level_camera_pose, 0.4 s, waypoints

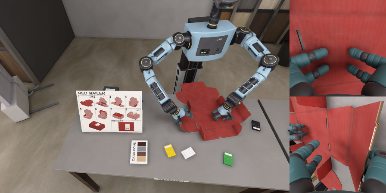R 274 932 606, 61 78 10, -77 62 -12, 72, tips 19 -44 131, 19 44 131, -19 44 131, -19 -44 131. L 534 988 640, -13 99 -2, -98 -13 -16, 34, tips 19 26 110, 19 -25 109, -19 -25 109, -19 26 110. Base. Camera 986, -1 75 66, 100 1 0
R568733401561578510423562488072t500500500i500500500m500500500r500500500 L634747410487599498402487484034t500500500i500500500m500500500r500500500 B500500500

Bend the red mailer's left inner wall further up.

R582722403542590507411543486072i500499500 L633748410486599498402486484037i500497503m500497503
